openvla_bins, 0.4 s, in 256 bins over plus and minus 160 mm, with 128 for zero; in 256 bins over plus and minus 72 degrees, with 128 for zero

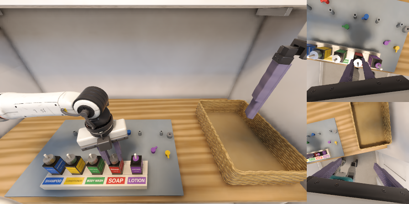R 277 35 238, 0 80 61, 94 21 -27, 128. L -144 207 438, 0 80 60, 95 -20 26, 30. Base. Head 20 37. Camera 564, 0 -80 -60

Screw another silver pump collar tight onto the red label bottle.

128 128 128 128 128 128 255 128 129 128 128 193 178 42 128 128 128 128 128
